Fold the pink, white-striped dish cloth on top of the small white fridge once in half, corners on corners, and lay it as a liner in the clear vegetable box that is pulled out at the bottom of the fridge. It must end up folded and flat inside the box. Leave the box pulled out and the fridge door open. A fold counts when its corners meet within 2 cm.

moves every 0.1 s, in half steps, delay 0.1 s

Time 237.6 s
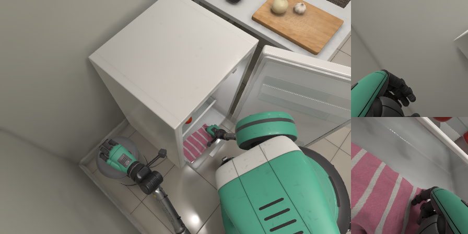C566 R544883380508600497444507582050t515507624i515601624m506543574r490540566l479539559e577757336 L431707308442570542557572459020t515471625i521436625m504436625r488435622l472432609e515730215

R497504500t500494500i501501501
R497502500500500500500t500494500
R497504500i501498501
Rt500495500i501499501
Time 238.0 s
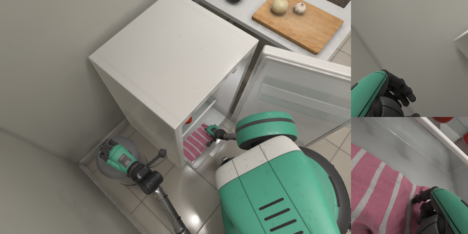C566 R543883380507600498444506583059t515500624i515605624m506543574r490540566l479539559e577757336 L431707308442570542557572459020t515471625i521436625m504436625r488435622l472432609e515730215

R499502502498500499500t500496500i502498501
R497502500i501497501
R497504500i501496501
Ri501496501
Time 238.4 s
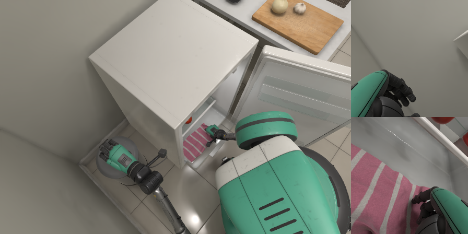C566 R543883380507600498444505583064t515494624i515604624m506543574r490540566l479539559e576757336 L431707308442570542557572459020t515471625i521436625m504436625r488435622l472432609e515730215

Ri501495502
Ri501494502
R500502497i502494502
R497490495498498499500i502494502
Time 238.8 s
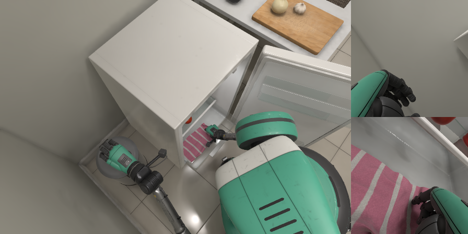C566 R542883380507600499444505583064t515494624i515603625m506543574r490540566l479539559e576757337 L431707308442570542557572459020t515471625i521436625m504436625r488435622l472432609e515730215

R495476496500498500500i502494502
R496466505503498503500
R487462494503494503500t500503500i499499499
R471458470502488504500i498501499
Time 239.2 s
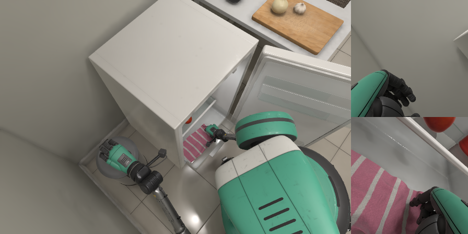C566 R542878380506600499443504582061t515494624i517596627m506543574r490540566l479539559e584756332 L431707308442570542557572459020t515471625i521436625m504436625r488435622l472432609e515730215

R464464453500486506500t500505500i498500499
R465478452502486504500t500504500i499498499
R470490458502488504500t500504500i500492500e508498499
R475496465500490503500t500504500i500497500e502498510
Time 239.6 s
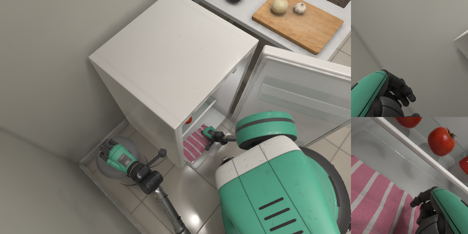C566 R535871372504600501436501577055t515499625i515595626m506543574r490540566l479539559e593754331 L431707308442570542556572459020t515471625i521436625m504436625r488435622l472432609e515730215

R483498477t500504500i500496500e498498509
Rt500504500i500497500e497500503
R498500499t500503500
Rt501510500i501491500m500500499r500500499
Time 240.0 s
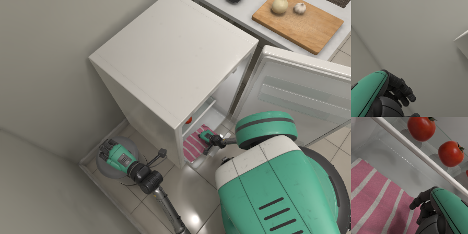C566 R530871366503600502432500574047t515504625i515589626m506543574r490540566l479539559e593753332 L431707308442570542556572459020t515471625i521436625m504436625r488435622l472432609e515730215

Rt500501500i500499500m500501500r500500501
R506498508t500503500i500498500m500501500r500500501e502496510
R516498519498504499500t500499500i500501500m500500501e506492526
R526496528498508496500t500503500i500497500e510490532
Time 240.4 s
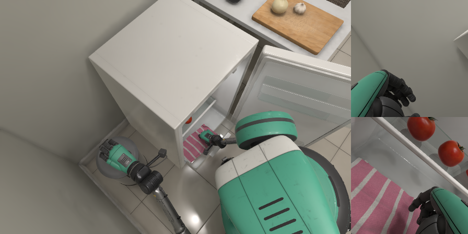C566 R531871367503600502432500574041t515509625i515585626m506544574r490540566l479539559e593753333 L431707308442570542557572459020t515471625i521436625m504436625r488435622l472432609e515730215

R528496532498510496500t500503500i500497500r500500499e511490528
R530496533498510496500t500515499i501485499m500500497r500500498l500500498
R530498533498510496500t500503500i500497500m500500499r500500499l501500500
R527496533498508496500t500503500i500497500r500500501l500500501
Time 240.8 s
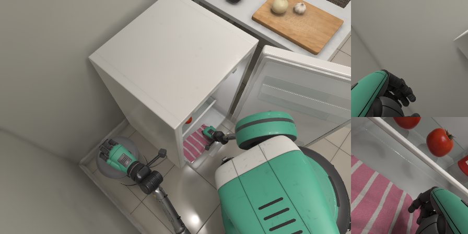C566 R537870373505600500438503578032t515515625i515578626m506544574r490540566l479539559e595751339 L431708308442570542557572459020t515471625i521436625m504436625r488435622l472432609e515730215

R526498531497508495500t500504499i500494499r500501500l501500500
R526500531497508495500t501517497i502481496m500500498r500501498l500501498
R525500529497506495500t500502500i500498500m500500501r500500501l500500501
R525498529497506495500t499499501i499503501r500499501l500500501
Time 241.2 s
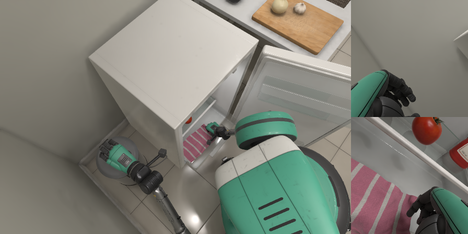C566 R543870380509600497443507582017t516524623i516567624m506544573r490541565l479539558e596749343 L431707308442570542557572459020t515471625i521436625m504436625r488435622l472432609e515730215

R522498527498506496500t500505500i500496500m499500500r500500499l501500500
R520500525498506496500t500500501i499500500m500500501r499500500l500500501
R519500521498506496500t500505499i500496499m500500501l500500501
R511500515497504497500t501517495i502485495m500500498r500500499l500500499
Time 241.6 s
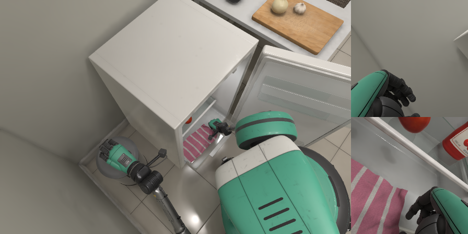C566 R548870386512599495447511584012t516527624i516565625m506543573r490540565l479539559e595748348 L431707308442570542557572459020t515471625i521436625m504436625r488435622l472432609e515730215

R506500505498502499500t500499500i500501501m500501500r501500500l501500500
Ri499506502m500500501
Rt499490503r500500501l500500501
hold
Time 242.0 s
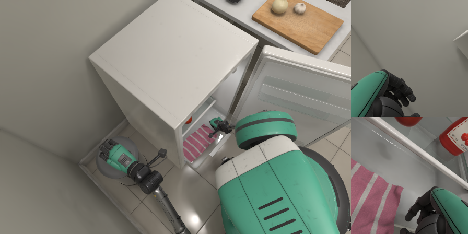C566 R549870388513599494449512585009t515530623i516564625m506544574r490540566l479539559e595747349 L431707308442570542557572459020t515471625i521436625m504436625r488435622l472432609e515730215

R501500496498504496500t500503500i500498500
R505504485492510488500t501513497i501489497m500500498r500500498l500500498
R507506477486514483500t500505500i500496500m500500499r499500500l501500500
R506508474483514480500t500503499i500498499r500500501
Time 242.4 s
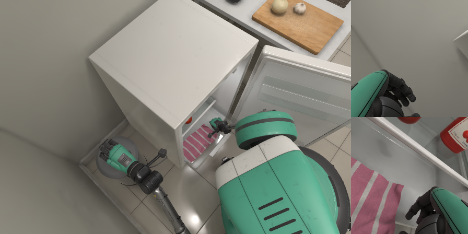C566 R550870386517598491452516586007t515531624i516563625m506543574r490540566l479539559e594747351 L431707308442570542557572459020t515471625i521436625m504436625r488435622l472432609e515730215

R506508474483514480500t501512496i501489496m500500498r500500499l500500499
R510508477483514480500t500500501i500499501m500500501r500500501l500500501
R508512481486512485500t501510497i502491498m500500499r500500499l500500499
R511522491t499493503i499507503m500500502r500500501l500500501
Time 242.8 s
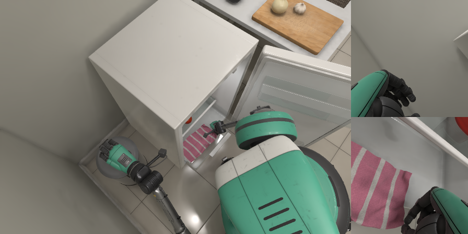C566 R552872379529593476465534588000t516540622i517555623m506543573r490540565l479539559e589747354 L431707308442570542557572459020t515471625i521436625m504436625r488435622l472432609e515730215

R511528496i499505502m500500501
R513530500t499493502
R513528503
R512526505
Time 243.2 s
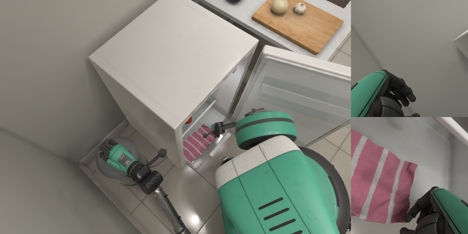C566 R555878378531591472469537587003t515534625i516560626m506543574r490540566l478539560e584750352 L431707308442570542557572459020t515471625i521436625m504436625r488435622l472432609e515730215

R507518504
R504510501
R502506501
hold
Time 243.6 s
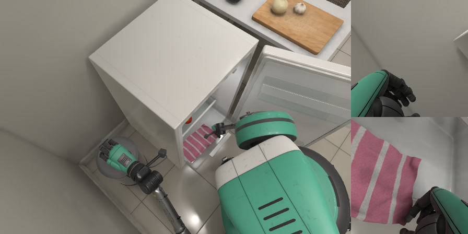C566 R556882379531591472469537587003t515533624i516559625m506543574r490540566l478539560e578752349 L431707308442570542557572459020t515471625i521436625m504436625r488435622l472432609e515730215

hold
R501502498i499503501
Ri499504501
Ri499505501
hold
Ri499506501
hold
R501492498i499507501
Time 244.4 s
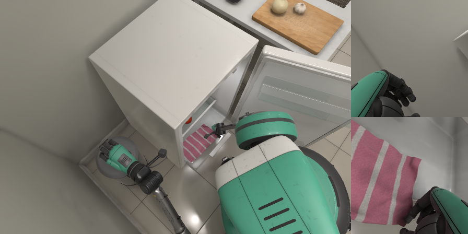C566 R556883379531591473468537587002t515533624i516558625m506543574r490540566l478539560e577752349 L431707308442570542557572459020t515471625i521436625m504436625r488435622l472432609e515730215

R498476499
R492462512505498504500i499504501
R487458528512498508500i500498500
R485464539516496511500i500496500e532482515
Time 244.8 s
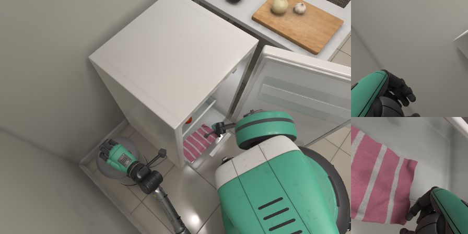C566 R556878380530592474468535588005t515533624i515564626m506544574r490540566l478539560e584750352 L431707308442570542557572459020t515471625i521436625m504436625r488435622l472432609e515730215

R482474543518494516500e520488507
R485484532515496513500
R495492515
hold
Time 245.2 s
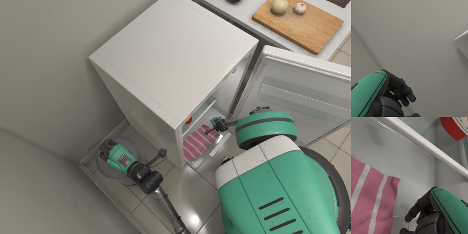C566 R552872389522597487462521590004t515533624i515560626m506543574r490540566l478539560e589747354 L431707308442570542557572459020t515471625i521436625m504436625r488435622l472432609e515730215

R500500500
hold
R495500496502498501500t500497500i500503500
R485498490503496505500
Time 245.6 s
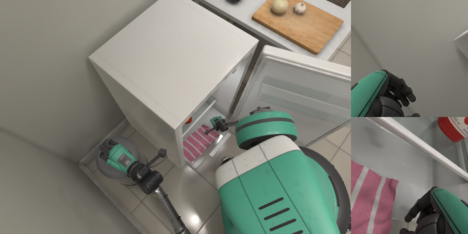C566 R552872389521597487462520590004t515533624i515560626m506543574r490540566l478539560e590747353 L431707308442570542557572459020t515471625i521436625m504436625r488435622l472432609e515730215

R476496485505496507500t500496500i500504500
R475496484505496507500t500496500i499504500
R472498481505494507500i499504500
R472500481505494507500t500495500i499505500
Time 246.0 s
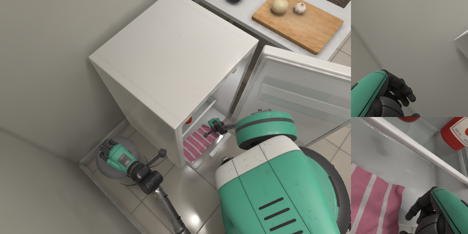C566 R547871386517598491458515590011t515528624i515565626m506544574r490540566l478539560e590748351 L431707308442570542557572459020t515471625i521436625m504436625r488435622l472432609e515730215

R470500480503494508500t500497500i500504500
R470500480503492508500t500495500i500506500
R470502480505492510500t500497500i500503500
R469504478505492510500t500494500i500506500
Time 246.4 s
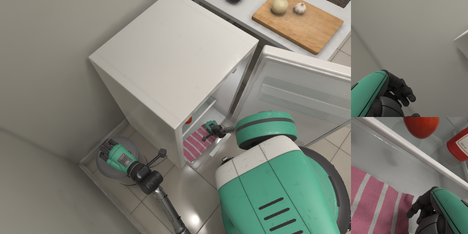C566 R540872382512599495453510588019t515524624i515571626m506544574r490540566l478539560e590750347 L431707308442570542557572459020t515471625i521436625m504436625r488435622l472432609e515730215

R470504477503492508500t500497500i500502500
R471504478503492508500t500493500i500506500
R476504482502492507500t501497500i500502500
R478504486500494506500t501493500i500506499
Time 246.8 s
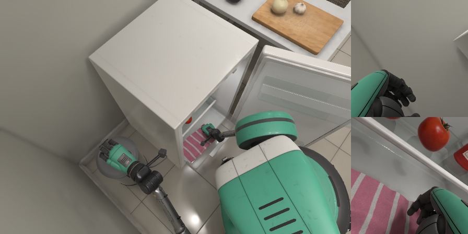C566 R533873378506600499447504585027t515518624i515576626m506543574r490540566l478539560e588752342 L431707308442570542557572459020t515471625i521436625m504436625r488435622l472432609e515730215

R484504489t500498500i500502500
R489506491502500501500t500493500i500507500
R491504495t500497500i500503500
R494504498t500494500i500506500
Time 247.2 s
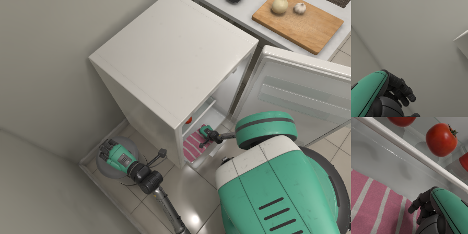C566 R530874375504600499446503584036t515512624i515582626m506543574r490540566l478539560e586754340 L431707308442570542557572459020t515471625i521436625m504436625r488435622l472432609e515730215

R497508497
R497510497
R498512499
R500516500
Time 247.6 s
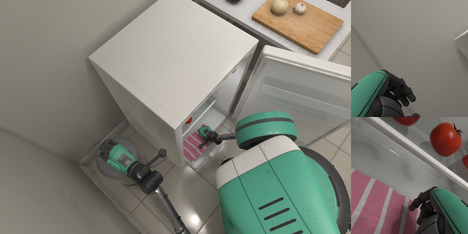C566 R529876375504600500446502584042t515508624i515586626m506543574r490540566l478539560e583755339 L431707308442570542557572459020t515471625i521436625m504436625r488435622l472432609e515730215

R500516500
R502516501
R502514501
R500512500
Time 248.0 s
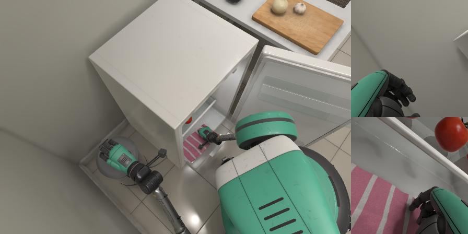C566 R529880375504600500446502584042t515508624i515586626m506543574r490540566l478539560e578756338 L431707308442570542557572459020t515471625i521436625m504436625r488435622l472432609e515730215

R502508501
hold
hold
hold
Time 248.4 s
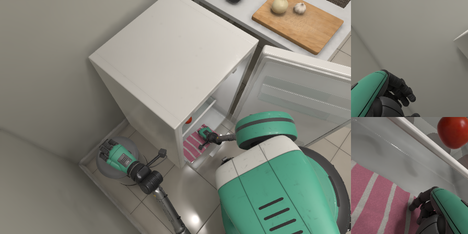C566 R529881375504600500446502584042t515508624i515586626m506543574r490540566l478539560e574757337 L431707308442570542557572459020t515471625i521436625m504436625r488435622l472432609e515730215

R500504500
R500510500
R500510500
R500508500
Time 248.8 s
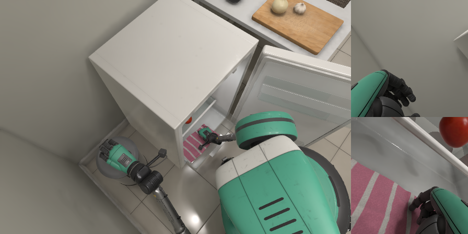C566 R529882375504600500446502584042t515508624i515586626m506543574r490540566l478539560e571757337 L431707308442570542557572459020t515471625i521436625m504436625r488435622l472432609e515730215

R500506500
hold
R505506494497500497500
R510506488497500495500i501502500
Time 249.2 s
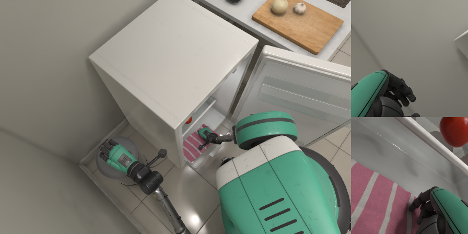C566 R529883376503600501446501584041t515508624i515585626m506543574r490540566l478539560e568757338 L431707308442570542557572459020t515471625i521436625m504436625r488435622l472432609e515730215

R513504485i501502500
R515504486497500495500
R513504488t500501500
R513504485497500495500t500507500i500491501m500500499r500500499l501500499
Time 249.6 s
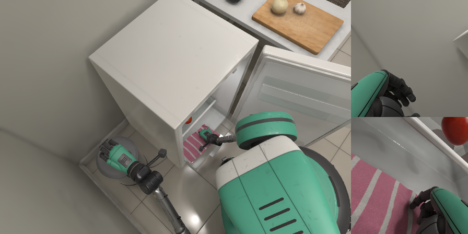C566 R531883374505600500446503584044t515507624i515590625m506543574r490540566l478539560e571757336 L431708308442570542557572459020t515471625i521436625m504436625r488435622l472432609e515730215

R513504485t501514499i501485500m500500497r500500497l501500497
R512504486497500495500t501517498i502481499
R509506489t500511499i501486499m500500497r500500497l501500497
Rt500507499i501491499m500500497r500500497l501500497
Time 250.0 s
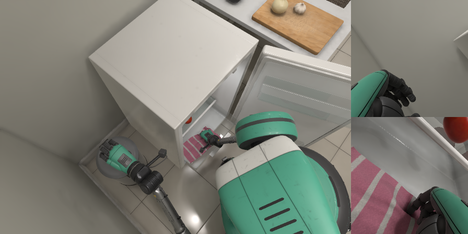C566 R533883371508600500446505584022t516522623i516575625m506544571r490540563l479539557e574757335 L431707308442570542557572459020t515471625i521436625m504436625r488435622l472432609e515730215

Rt500502500i500497500m500500497r500500497
Rm500500497r500500497l500500498
Rt500499501m500500497r500501498l500501499
Rt500498501i500502501r500501500
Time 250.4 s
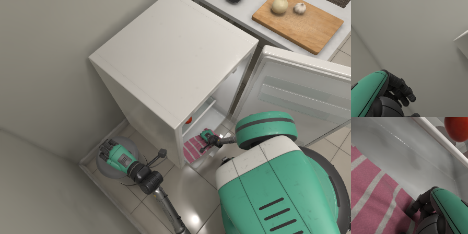C566 R533883371508600500446505584016t516526623i516570624m506544568r490540560l479539554e574757335 L431707308442570542557572459020t515471625i521436625m504436625r488435622l472432609e515730215

R503502500t499491502i499508502m500500502r500500501l500500501
R502502501t499482501i499518502m500500506r500499503
R502504501500500500500t499478500i499523501m500500506r500500506l500499505
R502504501i500522500m500500505r499501504
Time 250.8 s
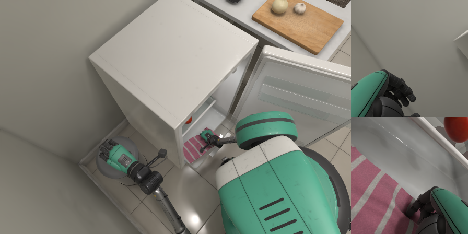C566 R533883371508600500446505584032t515513625i515577626m506543571r491539562l479540555e575757335 L431707307442570542556572459020t515471625i521436625m504436625r488435622l472432609e515730215

R500506500497500500500t500491499i501518498r499501503
R499506502i502511499r500500501
R500504503i502507499l500500501
R500504503i502502500
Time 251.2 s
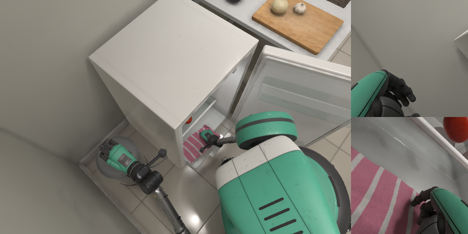C566 R533883372507600500446504584056t515501624i515599624m506543574r490540566l479539559e574757335 L431707308442570542557572459020t515471625i521436625m504436625r488435622l472432609e515730215

R499504502499500502500i501499500
R499502502i501497501
R497502503i501496501
Ri501495501
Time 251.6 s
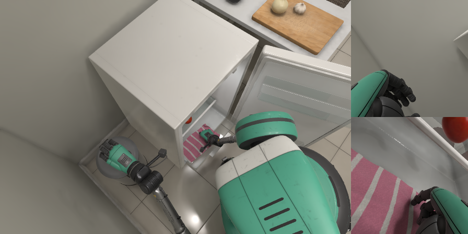C566 R532883373506600500446503584056t514500624i515599624m506543574r490540566l478539560e573757336 L431707308442570542557572459020t515471625i521436625m504436625r488435622l472432609e515730215

R499502502i501495501
Ri501495501
Ri500495501
R501504498i500495501
